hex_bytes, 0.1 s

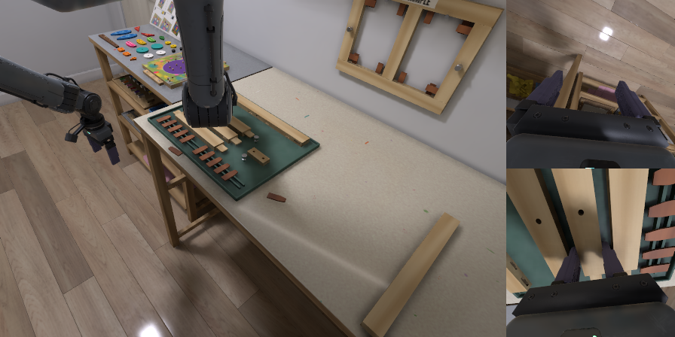R -149 573 859, 0 100 0, -73 0 -68, 39. L -480 701 767, 0 100 0, -81 0 58, 94. Base. Camera 1395, 4 69 72, 100 -6 0

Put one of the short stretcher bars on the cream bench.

7FD8037C5800800800B47800800800800800800000800800800
